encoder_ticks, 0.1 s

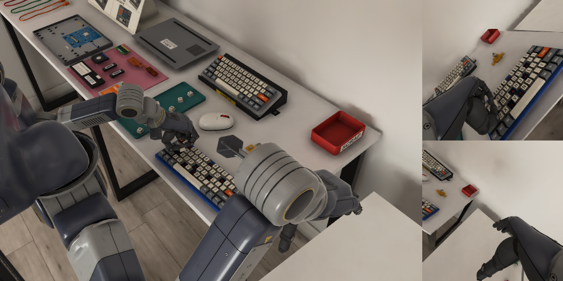R joints 96 76 -39 99 85 -105 -6, 334 -490 366, 0 0 -100, 100 0 0, 96, tips 15 -12 123, 21 106 124, 4 106 125, -13 107 122, -28 104 102. L joints 26 24 -66 103 6 -79 28, 457 20 60, -1 0 -100, -95 31 1, 4, tips 18 -33 107, 18 -58 108, 7 -45 63, -10 -42 56, -22 -42 51. Torso joints 622. Base. Camera -2 -676 920, 44 55 -71, 74 -67 -5
3144,2917,1608,3177,3016,851,1984,96,15,-12,123,21,106,124,4,106,125,-13,107,122,-28,104,102,2342,2319,1292,3215,2117,1153,2368,4,18,-33,107,18,-58,108,7,-45,63,-10,-42,56,-22,-42,51,622,0,0,2048

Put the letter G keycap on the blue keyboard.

3145,2916,1609,3178,3017,851,1985,96,15,-12,123,21,106,124,4,106,125,-13,107,122,-28,104,102,2158,2368,1322,3135,2011,1087,2639,0,18,-39,103,19,-52,105,7,-44,63,-10,-42,57,-22,-42,51,622,0,0,2048
